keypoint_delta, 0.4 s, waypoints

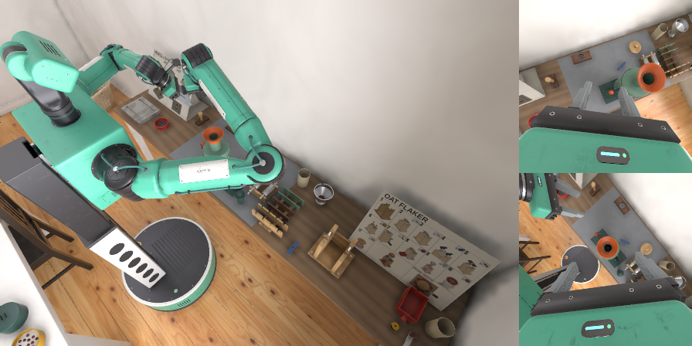R -207 618 786, -10 93 36, 96 -1 29, 110. L -325 750 943, 53 84 16, 28 1 -96, 52. Base. Camera 1158, -1 81 58, 100 1 0

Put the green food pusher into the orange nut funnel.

R497499502501501500501500500 L497499502501501500501501500 B496483500
